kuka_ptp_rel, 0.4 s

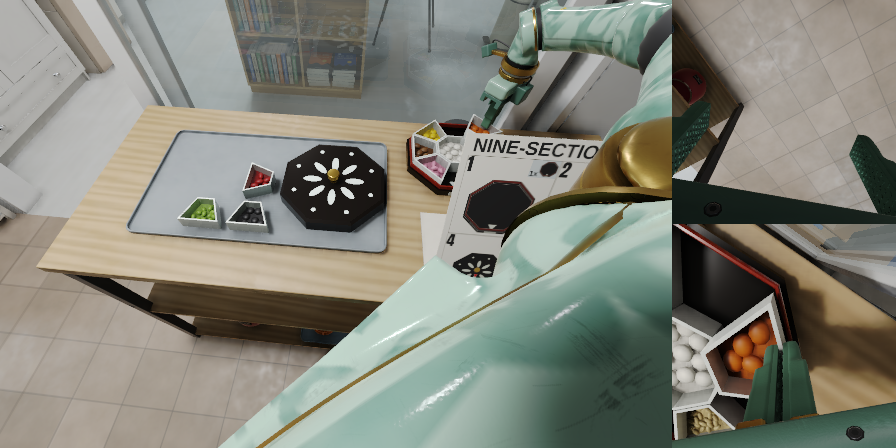R joints 91 84 -111 55 -94 77 -54, 347 -716 69, 1 0 -100, -2 -100 0, 2. L joints 16 85 -20 130 108 -99 72, 342 384 121, 0 0 -100, 0 100 0, 110. Torso joints 288. Base. Camera 138 -45 549, 40 -34 -85, -65 -76 0

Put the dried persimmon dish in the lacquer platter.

R: PTP_REL {A1 -1.97, A2 -0.91, A3 -0.30, A4 -0.98, A5 2.43, A6 -2.04, A7 0.03}
R: GRIP(0.0)
